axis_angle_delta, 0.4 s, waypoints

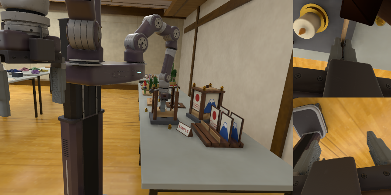R 238 -499 349, 0 0 -100, 0 -100 0, 94. L 160 409 99, 0 1 -100, 49 -87 -1, 8. Base. Camera 570 -701 443, -42 88 -22, 89 44 5

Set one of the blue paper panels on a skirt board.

right position: 0.0 0.0 0.0
left position: 0.0 0.0 0.0; rotation: 0.77 0.12 0.62 0.1; gripper: 1.8
base: 0.0 0.0 0.0
